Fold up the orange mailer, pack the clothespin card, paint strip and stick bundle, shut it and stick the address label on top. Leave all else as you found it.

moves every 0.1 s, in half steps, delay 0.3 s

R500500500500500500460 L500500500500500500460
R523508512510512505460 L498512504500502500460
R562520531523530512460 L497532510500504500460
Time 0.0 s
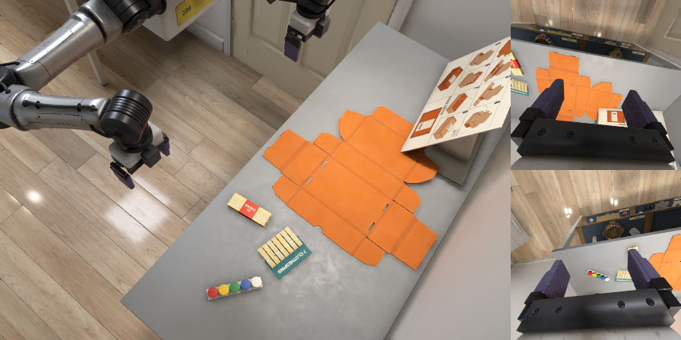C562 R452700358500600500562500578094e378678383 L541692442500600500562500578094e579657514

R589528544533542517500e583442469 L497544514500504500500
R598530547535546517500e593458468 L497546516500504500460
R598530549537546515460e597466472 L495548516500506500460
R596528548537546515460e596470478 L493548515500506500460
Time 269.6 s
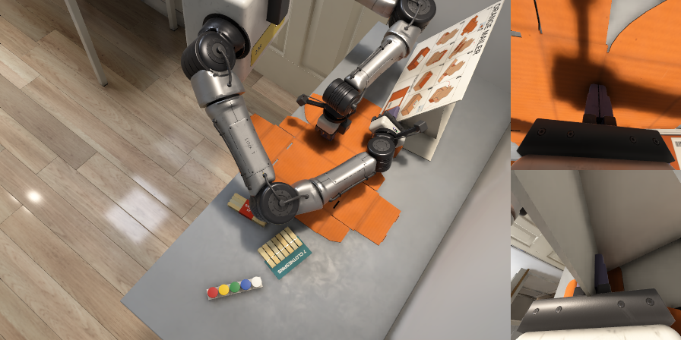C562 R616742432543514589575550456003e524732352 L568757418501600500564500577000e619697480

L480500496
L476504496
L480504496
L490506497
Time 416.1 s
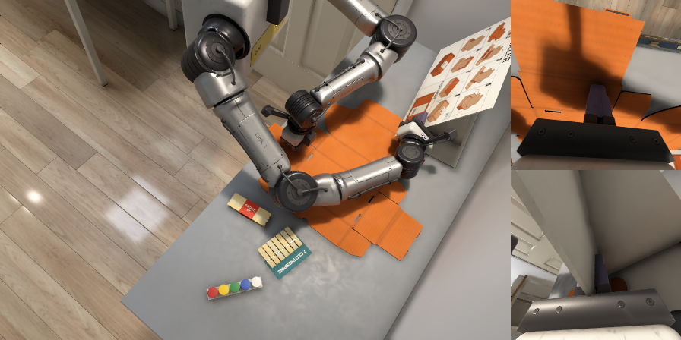C562 R635740426545512589574551456003e537732361 L544757408502600500564499577000e604702461

hold
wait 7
R517514514
hold
hold
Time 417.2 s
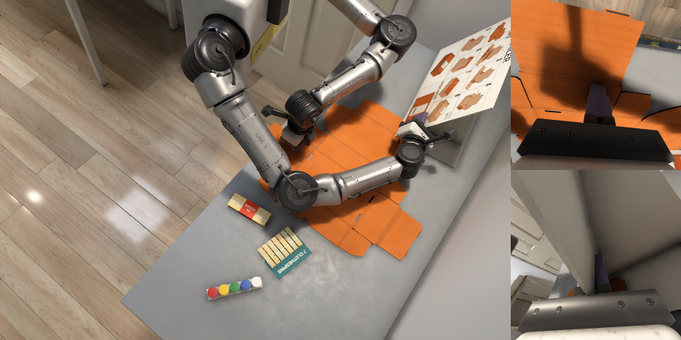C562 R635740426545512589574551456003e537732361 L544757408502600500564499577000e604702461

hold
hold
hold
hold
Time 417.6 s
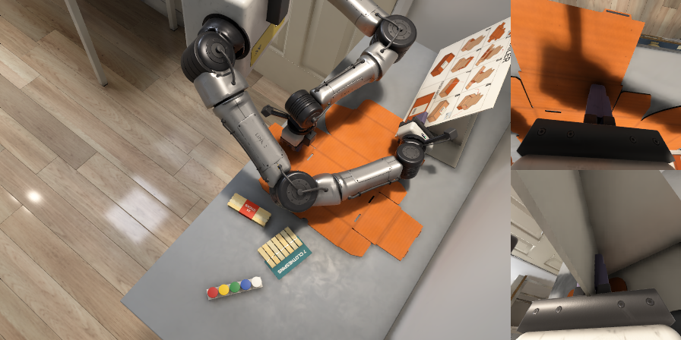C562 R635740426545512589574551456003e537732361 L544757408502600500564499577000e604702461

hold
R517512514
hold
hold
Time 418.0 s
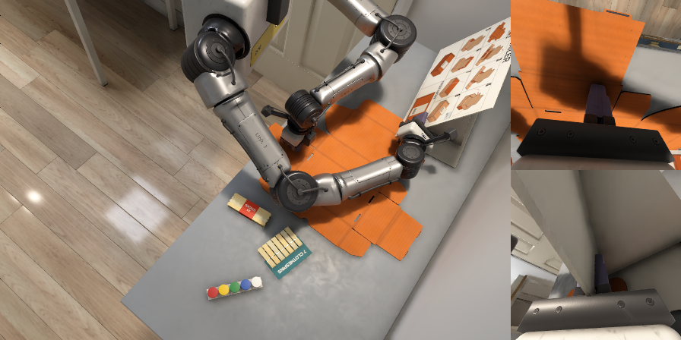C562 R635740426545512589574551456003e537732361 L544757408502600500564499577000e604702461

hold
hold
L483530509
hold
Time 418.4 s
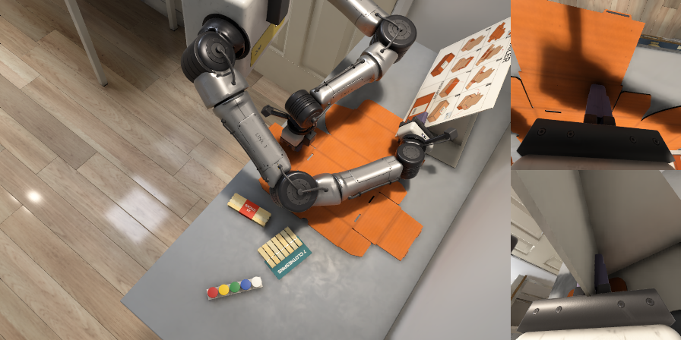C562 R635740426545512589574551456003e537732361 L544757408502600500564499577000e604702461

hold
R517512514
hold
hold
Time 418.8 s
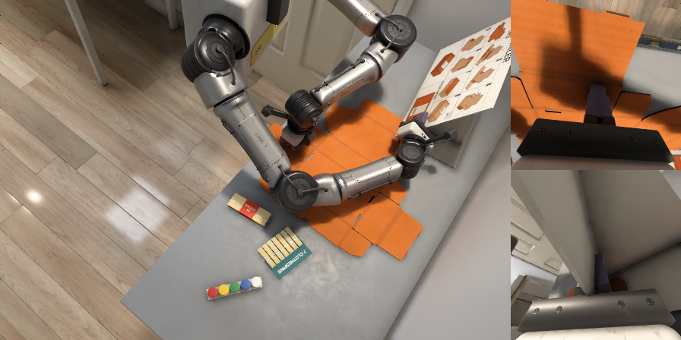C562 R635740426545512589574551456003e537732361 L544757408502600500564499577000e604702461

hold
hold
hold
hold
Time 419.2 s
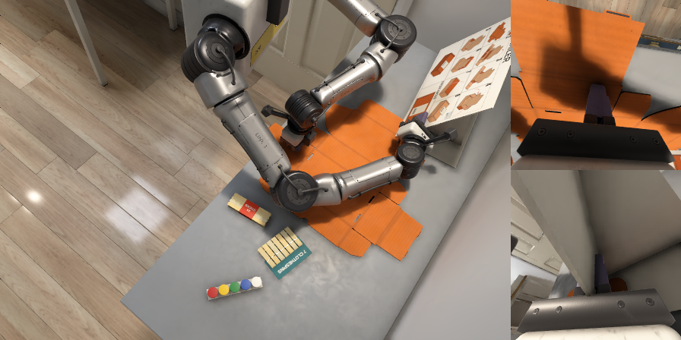C562 R635740426545512589574551456003e537732361 L544757408502600500564499577000e604702461

R519512514
hold
hold
hold
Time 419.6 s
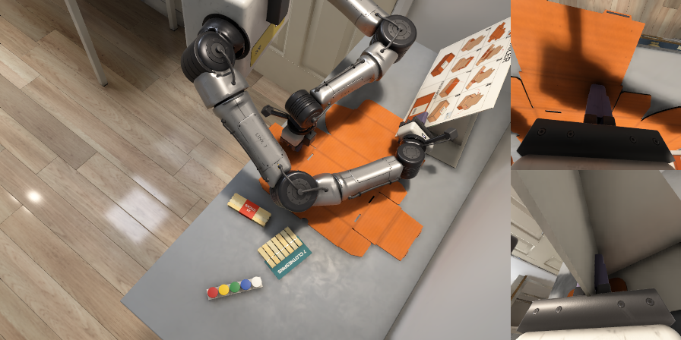C562 R636740426545512589574551456003e537732361 L544757408502600500564499577000e604702461

hold
hold
hold
hold
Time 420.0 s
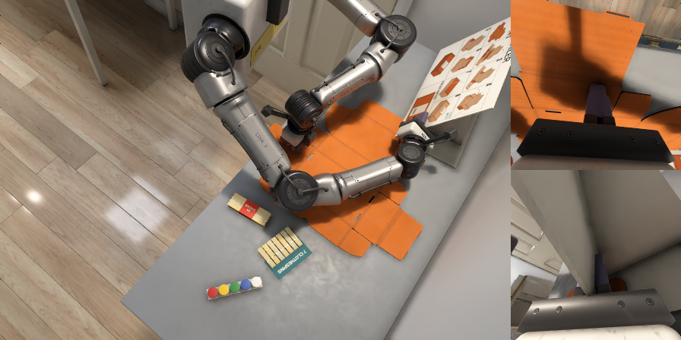C562 R636740426545512589574551456003e537732361 L544757408502600500564499577000e605702461

hold
hold
hold
hold
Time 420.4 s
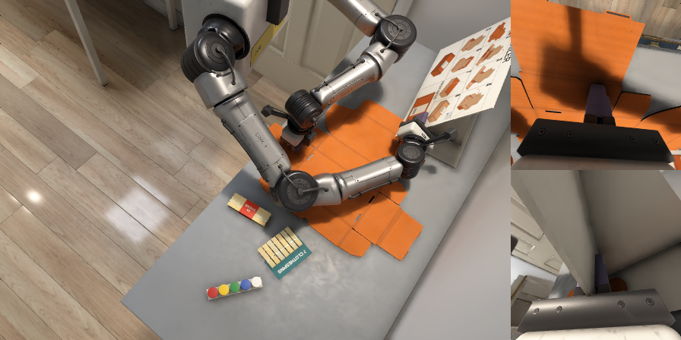C562 R636740426545512589574551456003e537732361 L544757408502600500564499577000e605702461

hold
hold
R519514514
hold
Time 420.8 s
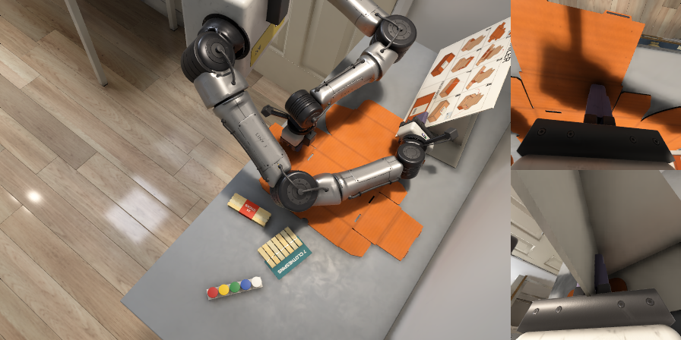C562 R636740426545512589574551456003e537732361 L544757408502600500564499577000e605702461

hold
hold
hold
hold
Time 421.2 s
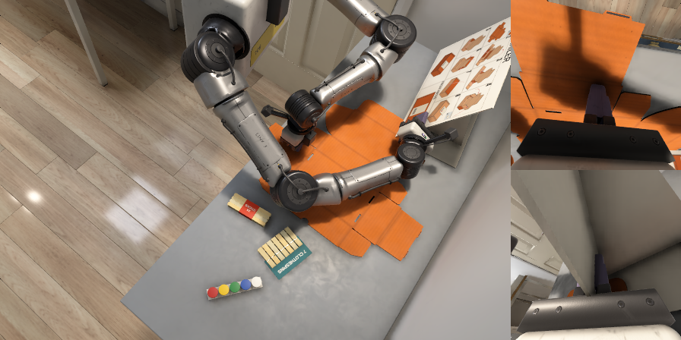C562 R636740426545512589574551456003e537732362 L544757408502600500564499577000e605702461

hold
hold
hold
R519512514
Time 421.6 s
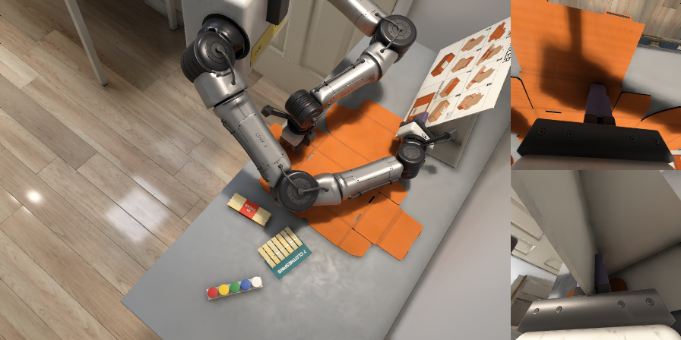C562 R636740426545512589574551456003e537732362 L544757408502600500564499577000e605702461

hold
hold
hold
hold
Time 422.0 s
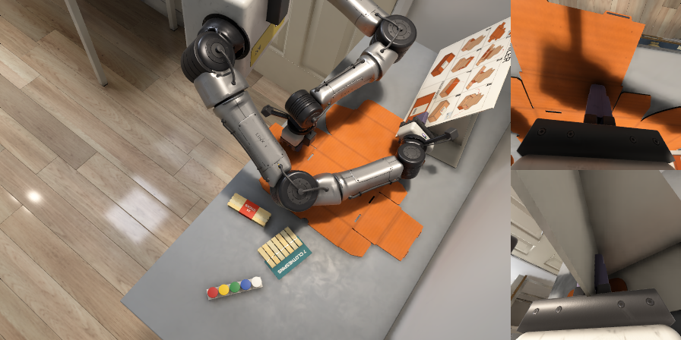C562 R636740426545512589574551456003e537732362 L544757408502600500564499577000e605702461

R519514514
hold
hold
hold
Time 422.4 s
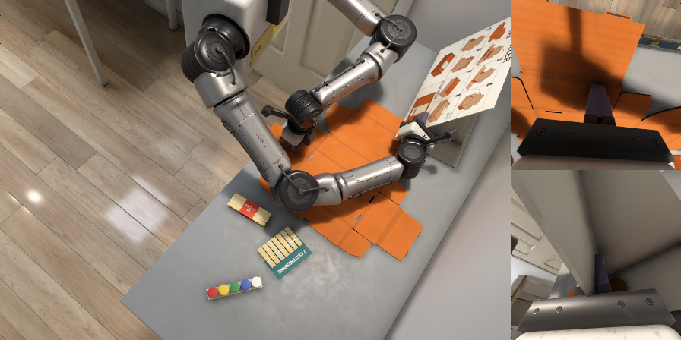C562 R636740426545512589574551456003e537732362 L544757408502600500564499577000e605702461

hold
hold
hold
hold
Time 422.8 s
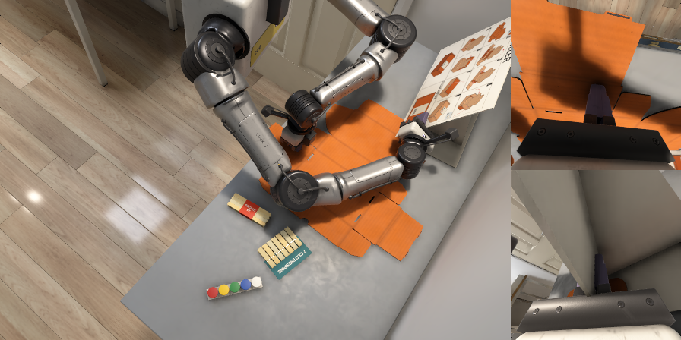C562 R636740426545512589574551456003e537732362 L544757408502600500564499577000e605702461

hold
R521512514
hold
hold
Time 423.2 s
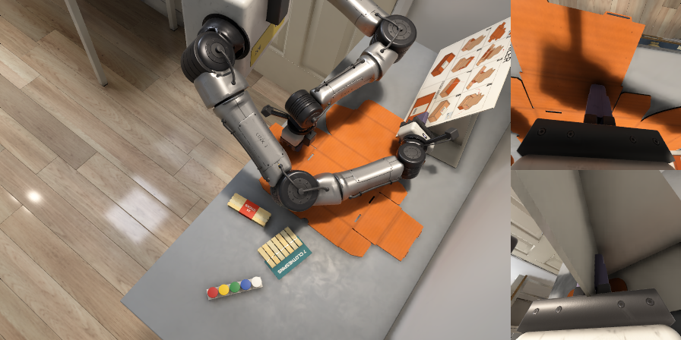C562 R636740426545512589574551456003e537732362 L544757408502600500564499577000e605702461

hold
hold
hold
hold
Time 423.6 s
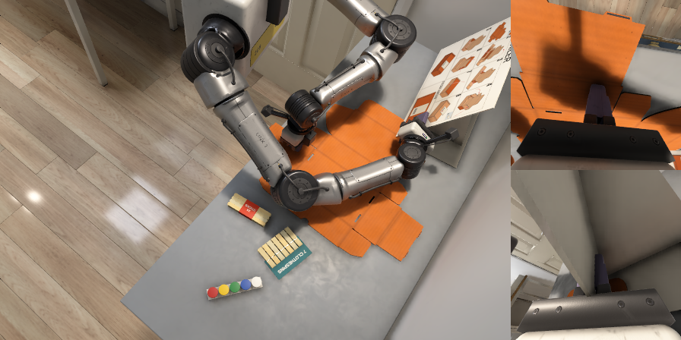C562 R636740426545512589574551456003e538732362 L544757408502600500564499577000e605702461

R519514514
hold
R519514514
hold
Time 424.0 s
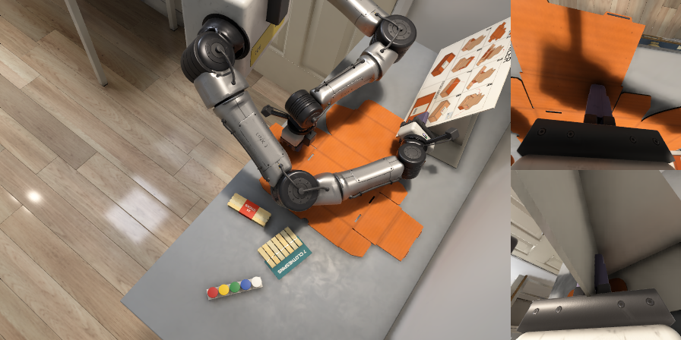C562 R636740426545512589574551456003e538732362 L544757408502600500564499577000e605702461

hold
hold
hold
R517516514
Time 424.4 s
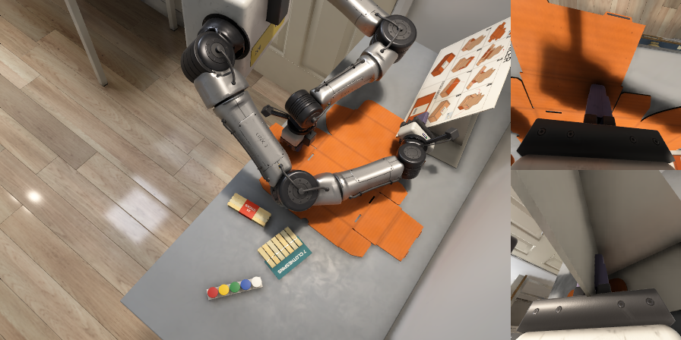C562 R636740426545512589574551456003e538732362 L544757408502600500564499577000e605702461

hold
hold
hold
hold
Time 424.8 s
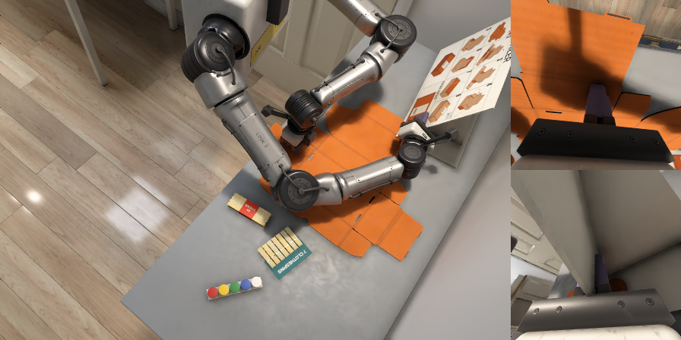C562 R636740426545512589574551456003e538732362 L544757408502600500564499577000e605702461

hold
hold
hold
R517516514
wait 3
R519516514
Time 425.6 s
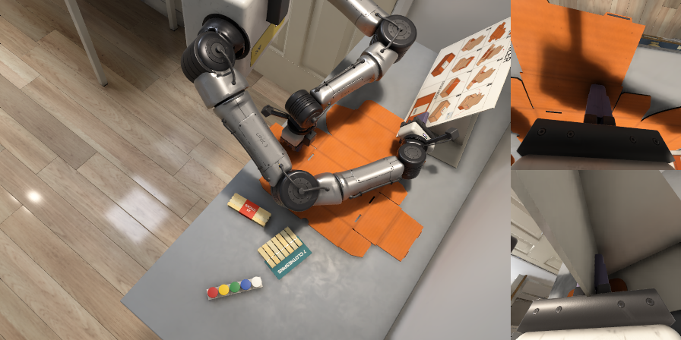C562 R636740426544512589574551456003e538732362 L544757408502600500564499577000e604702461

hold
hold
hold
hold
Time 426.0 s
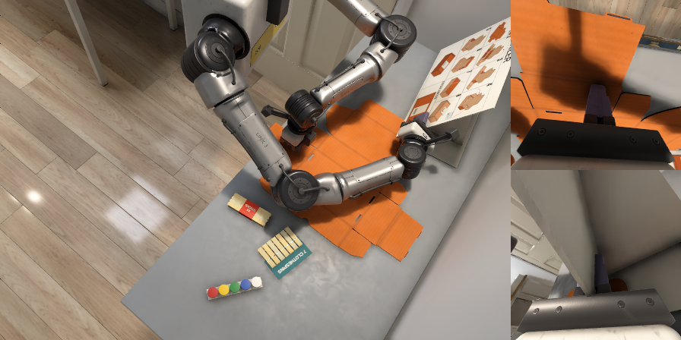C562 R636740426544512589574551456003e538732362 L544757408502600500564499577000e605702461

hold
hold
hold
hold
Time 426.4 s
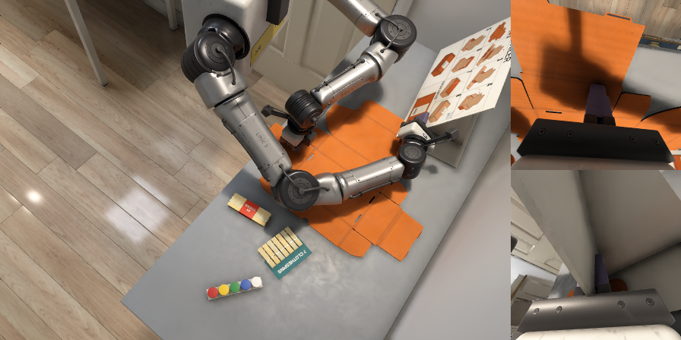C562 R636740426545512589574551456003e538732362 L544757408502600500564499577000e605702461

hold
hold
hold
hold
hold
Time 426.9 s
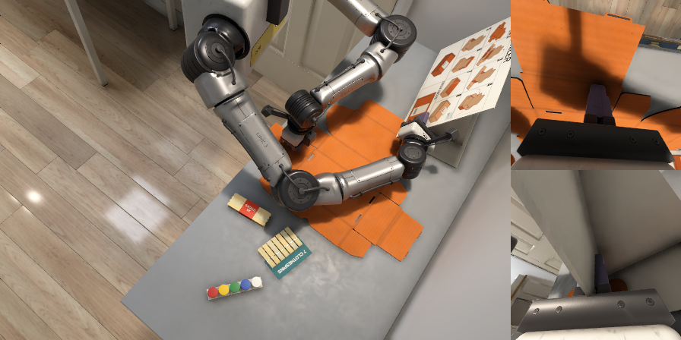C562 R636740426544512589574551456003e538732362 L544757408502600500564499577000e605702461

hold
hold
R519516516
hold
hold
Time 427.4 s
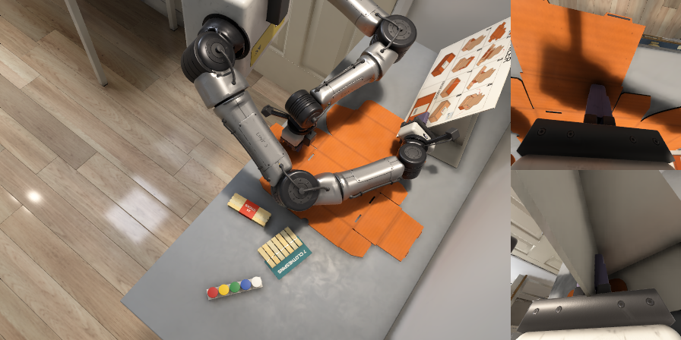C562 R636740426544512589574551456003e538732362 L544757408502600500564499577000e604702461

hold
hold
hold
hold
hold
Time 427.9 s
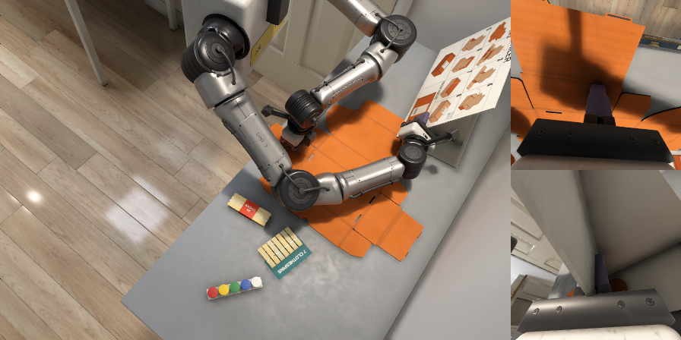C562 R636740426544512589574551456003e538732362 L544757408502600500564499577000e605702461

hold
hold
R519516516
hold
